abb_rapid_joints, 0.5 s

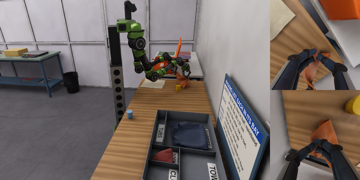R joints -26 20 92 -21 -60 -146, 653 20 132, 27 12 -96, -96 6 -26, 0, tips 0 -6 146, 12 5 147, -12 6 147. L joints -7 2 117 -22 -71 -146, 566 199 131, 24 -3 -97, 88 44 20, 0, tips 0 11 145, 12 -4 147, -12 -5 147. Torso joints 633. Base. Camera -54 -1756 849, 6 90 -42, 100 -9 -5
T_ROB_R: MoveAbsJ [-26.2,19.6,92.3,-21.5,-60.0,-146.4], vmax, fine, tool0;
T_ROB_R: g_MoveTo 0.0;
T_ROB_R: Set_thumb [0.0,-6.1,145.9];
T_ROB_R: Set_index [11.5,5.5,146.8];
T_ROB_R: Set_middle [-11.5,6.3,146.6];
T_ROB_L: MoveAbsJ [-7.1,2.3,116.6,-21.5,-70.9,-146.2], vmax, fine, tool0;
T_ROB_L: g_MoveTo 0.0;
T_ROB_L: Set_thumb [0.0,10.5,145.0];
T_ROB_L: Set_index [11.5,-4.4,146.6];
T_ROB_L: Set_middle [-11.5,-4.9,146.9];
Set_torso [633.3];
Set_base [0.0,0.0,0.0];

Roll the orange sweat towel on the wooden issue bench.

T_ROB_R: MoveAbsJ [-26.2,19.7,92.4,-21.4,-60.2,-146.5], vmax, fine, tool0;
T_ROB_R: Set_thumb [0.0,20.5,129.2];
T_ROB_R: Set_index [11.5,-15.3,135.5];
T_ROB_R: Set_middle [-11.5,-13.6,136.3];
T_ROB_L: MoveAbsJ [-7.1,2.4,116.7,-21.5,-70.9,-146.2], vmax, fine, tool0;
T_ROB_L: Set_thumb [0.0,-14.9,130.7];
T_ROB_L: Set_index [11.5,15.7,135.8];
T_ROB_L: Set_middle [-11.5,15.8,135.4];
Set_torso [644.6];
